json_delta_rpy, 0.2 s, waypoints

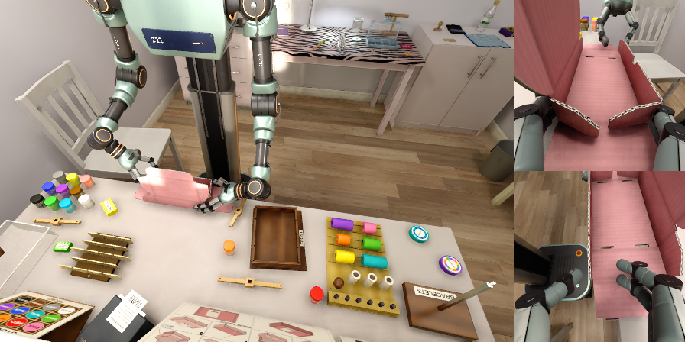R 307 -149 34, 0 64 -77, 100 0 0, 45, tips 0 -32 146, 12 31 146, -12 31 147. L 361 84 24, -3 -91 -41, -100 3 1, 117, tips 0 75 144, 12 -59 150, -12 -59 147. Base. Camera 905 373 817, -66 -10 -74, -16 99 1

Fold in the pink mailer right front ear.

{"right": {"position": {"x": 15.3, "y": 10.3, "z": -2.9}, "rotation": {"roll": 0.0, "pitch": 0.1, "yaw": 0.0}, "thumb": {"thumb_x": 0.0, "thumb_y": -0.2, "thumb_z": 0.0}, "index": {"index_x": 0.0, "index_y": 0.3, "index_z": 0.0}, "middle": {"middle_x": 0.0, "middle_y": 0.3, "middle_z": 0.0}}, "left": {"position": {"x": 0.4, "y": 0.1, "z": -0.9}, "rotation": {"roll": 0.1, "pitch": -0.3, "yaw": -0.1}, "grip": 0.81, "thumb": {"thumb_x": 0.0, "thumb_y": -20.8, "thumb_z": 6.1}, "index": {"index_x": 0.0, "index_y": 6.0, "index_z": 1.1}, "middle": {"middle_x": 0.0, "middle_y": 30.6, "middle_z": -0.6}}}
